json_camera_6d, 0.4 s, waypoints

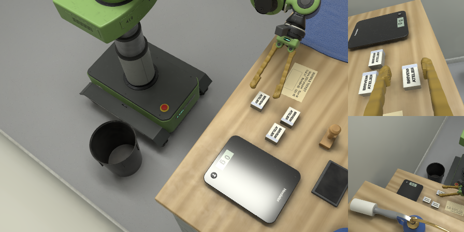R 267 -80 1026, -37 90 24, -82 -44 36, 56. Camera 966, -11 -46 -88
{"arm": {"position": [0.267, -0.080, 1.026], "rotation": [-0.428, 0.064, -0.901, -0.823, -0.439, 0.360], "gripper": 0.056}}

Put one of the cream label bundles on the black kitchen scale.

{"arm": {"position": [0.272, -0.081, 1.030], "rotation": [-0.432, 0.072, -0.899, -0.806, -0.478, 0.349], "gripper": 0.056}}
